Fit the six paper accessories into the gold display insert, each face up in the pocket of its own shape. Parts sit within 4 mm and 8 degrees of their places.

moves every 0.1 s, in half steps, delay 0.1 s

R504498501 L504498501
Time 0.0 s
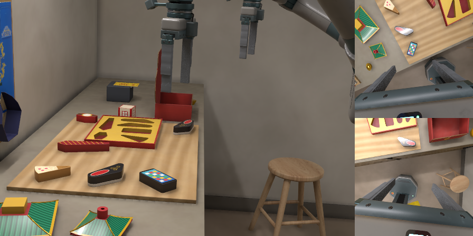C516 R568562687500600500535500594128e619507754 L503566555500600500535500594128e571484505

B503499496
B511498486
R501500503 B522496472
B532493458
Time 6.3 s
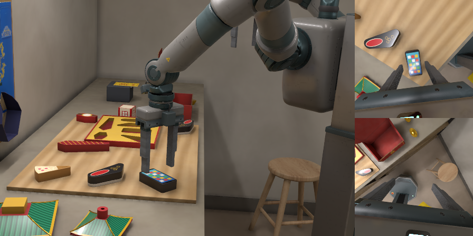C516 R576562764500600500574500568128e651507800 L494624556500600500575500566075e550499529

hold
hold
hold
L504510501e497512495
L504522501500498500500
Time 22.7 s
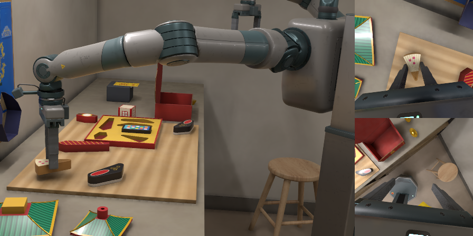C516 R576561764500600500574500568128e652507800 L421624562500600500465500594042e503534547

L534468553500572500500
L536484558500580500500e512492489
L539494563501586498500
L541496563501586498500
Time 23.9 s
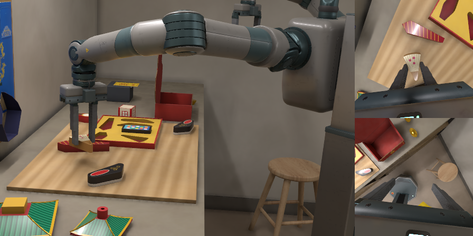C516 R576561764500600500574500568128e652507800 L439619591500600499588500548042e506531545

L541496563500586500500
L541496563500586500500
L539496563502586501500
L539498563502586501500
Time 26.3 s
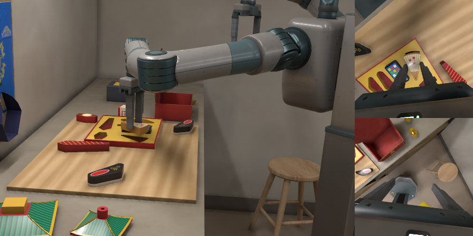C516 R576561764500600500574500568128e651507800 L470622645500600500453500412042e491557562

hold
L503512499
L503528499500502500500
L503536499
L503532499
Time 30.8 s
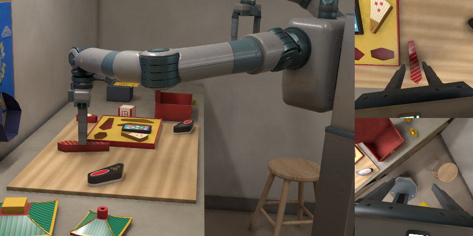C516 R576561764500600500574500568128e652507800 L431630619500600500513500401058e493556560

hold
L503502499
hold
hold
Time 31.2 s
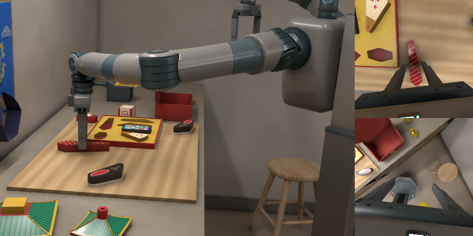C516 R576561764500600500574500568128e652507800 L431632619500600500513500401058e493556560

L502496501499500502475
hold
hold
L503498499500500500500
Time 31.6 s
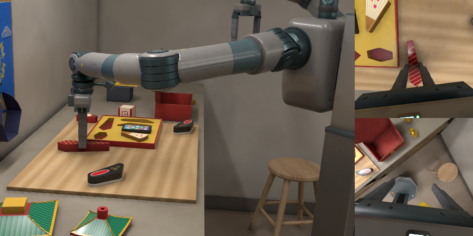C516 R576561764500600500574500568128e652507800 L431632619499600500513500401035e493556560

L503490499
L503478499
L504458508500496500500
L509442519500488500500
L511438543500474500500e483510526
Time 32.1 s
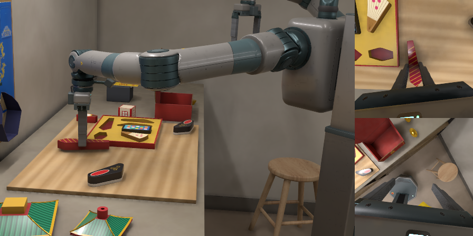C516 R576561764500600500574500568128e652507800 L431628619500600500514500401035e492555560

L516444570500456500500
L520460596500442500500
L522476616500430500500
L525490625500424500500
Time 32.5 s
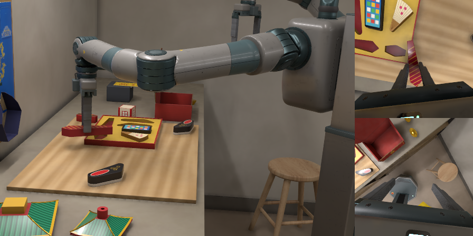C516 R576561764500600500574500568128e652507800 L433620631500600500539500408035e488560568

L527496628500420500500
L527496628500420500500
L527496628500420500500
L527496628500420500500e470530608
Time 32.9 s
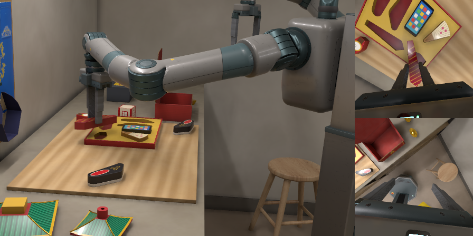C516 R576561764500600500574500568128e652507800 L437619652500600500575500434035e482570585

L527498628499420502500e473514607
L525498619501426503500e474494597
L521500605501434503500e481498586
L516504581502448501500e488504570
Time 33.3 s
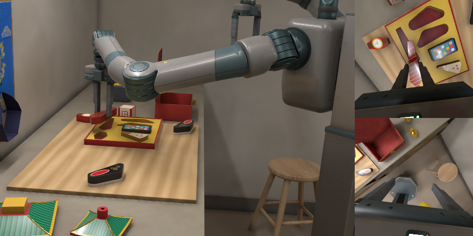C516 R576561764500600500574500568128e652507800 L441619673500600499596500473035e478571601

L514512555502464501500
L509514532500480500500
L506510514
hold
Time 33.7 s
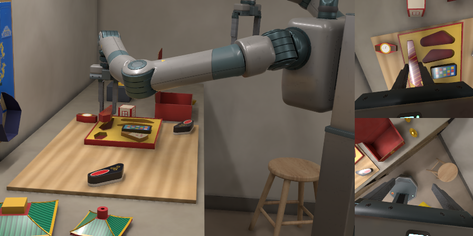C516 R576561764500600500574500568128e651507800 L443621682500600500600500494035e477572607

L504498501502498501500
hold
hold
hold
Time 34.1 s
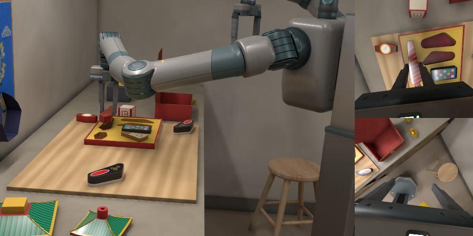C516 R576561764500600500574500568128e652507800 L443622683500600500600500495035e477572607

L501514496
L499528496
L500536494
L501532496500498500500
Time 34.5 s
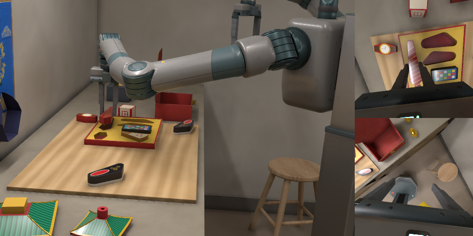C516 R576562764500600500574500568128e652507800 L442625682500600500600500495035e478574606

L503526499
L502522501
L502516501
L502508501
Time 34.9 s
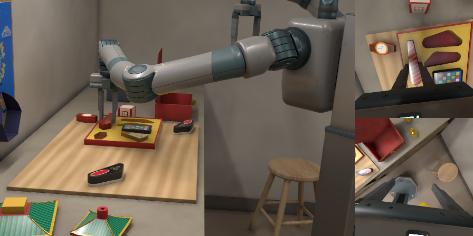C516 R576561764500600500574500568128e652507800 L442630682500600500600500496035e478576606

hold
hold
hold
L503498499500500500506
hold
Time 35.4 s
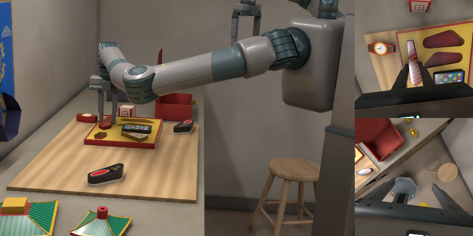C516 R576561764500600500574500568128e652507800 L442631682500600500600500496035e478576606

hold
hold
L504494501
L504480501
L506462502
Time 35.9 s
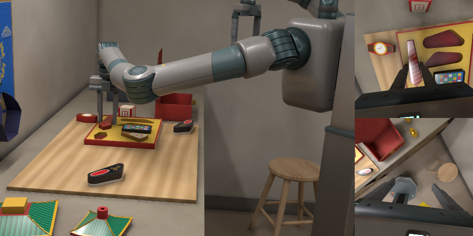C516 R576561764500600500574500568128e651507800 L442631682500600500600500496041e478576606

L516444501499502502500
L531436501500504500527
L558450504500508500500e494472494
L582470505500510500500e496476486
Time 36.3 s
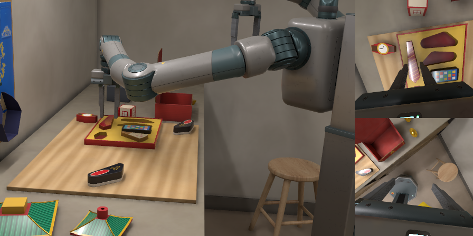C516 R576561764500600500574500568128e651507800 L445622683500600500600500494061e478572605

L607488507500512500500e499486483
L622496507498514499500e502502488
L628496507499514497500
L630498507499514497500e500500500
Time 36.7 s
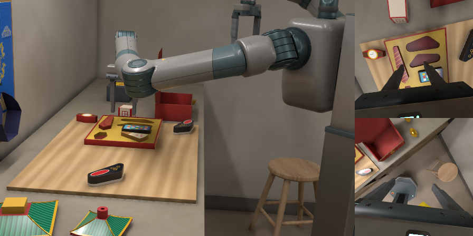C516 R576562764500600500574500568128e651507800 L462620684499600500599501487068e478571602

L631498510501514498500e498492508
L631498510501514498500e496494511
L632498508501516498500e497502524
L632500508501516498500e495498530
